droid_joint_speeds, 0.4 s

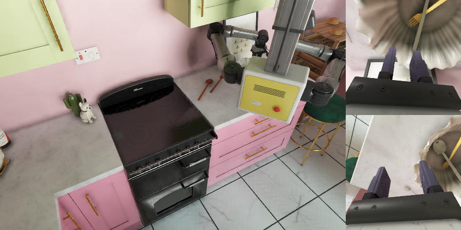R joints 93 15 -78 114 104 -100 91, 364 18 185, -9 -1 -100, -18 98 0, 57. L joints 112 42 -107 116 -83 84 -67, 473 183 157, 9 8 -99, -66 75 0, 29. Torso joints 318. Base. Camera -1153 -58 1055, 62 38 -69, 48 -87 -5

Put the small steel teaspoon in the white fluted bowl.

[0.00, 0.00, 0.00, 0.00, 0.00, 0.00, 0.00, 0.40, -0.16, -0.37, 0.04, -0.79, 0.13, -0.03, -0.42, 0.40, 0.000, 0.000, 0.000, 0.000]
